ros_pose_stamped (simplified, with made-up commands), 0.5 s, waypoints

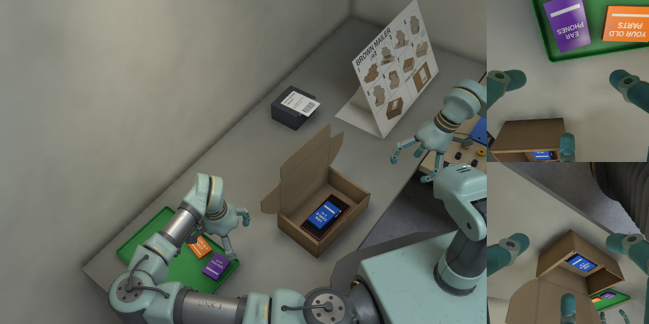R 433 -206 189, 5 34 -94, -66 72 22, 88, tips 0 -52 147, 45 26 147, -45 26 146. L 422 323 116, 5 -14 -99, 61 79 -8, 94, tips 0 55 147, 48 -28 146, -47 -28 147. Base. Camera -225 387 1208, 62 -12 -77, -28 -96 -8
right_pose: {position: {x: 0.4330, y: -0.2064, z: 0.1889}, orientation: {x: -0.341, y: 0.924, z: 0.152, w: 0.084}}
right_gripper: {position: 0.0879}
right_thumb: {thumb_x: 0.0000, thumb_y: -0.0521, thumb_z: 0.1467}
right_index: {index_x: 0.0447, index_y: 0.0259, index_z: 0.1468}
right_middle: {middle_x: -0.0450, middle_y: 0.0262, middle_z: 0.1463}
left_pose: {position: {x: 0.4218, y: 0.3230, z: 0.1164}, orientation: {x: 0.322, y: 0.944, z: -0.060, w: 0.046}}
left_gripper: {position: 0.0941}
left_thumb: {thumb_x: 0.0000, thumb_y: 0.0553, thumb_z: 0.1467}
left_index: {index_x: 0.0477, index_y: -0.0278, index_z: 0.1463}
left_middle: {middle_x: -0.0472, middle_y: -0.0276, middle_z: 0.1467}
base: {forward: 0.0000, left: 0.0000, turn_left: 0.000}

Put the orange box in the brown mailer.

right_pose: {position: {x: 0.4333, y: -0.2064, z: 0.1888}, orientation: {x: -0.341, y: 0.924, z: 0.152, w: 0.084}}
right_gripper: {position: 0.0888}
right_thumb: {thumb_x: 0.0000, thumb_y: -0.0524, thumb_z: 0.1471}
right_index: {index_x: 0.0454, index_y: 0.0263, index_z: 0.1460}
right_middle: {middle_x: -0.0451, middle_y: 0.0267, middle_z: 0.1461}
left_pose: {position: {x: 0.4875, y: 0.3929, z: 0.0826}, orientation: {x: 0.332, y: 0.939, z: -0.073, w: 0.060}}
left_gripper: {position: 0.0950}
left_thumb: {thumb_x: 0.0000, thumb_y: 0.0551, thumb_z: 0.1465}
left_index: {index_x: 0.0481, index_y: -0.0281, index_z: 0.1463}
left_middle: {middle_x: -0.0476, middle_y: -0.0280, middle_z: 0.1466}
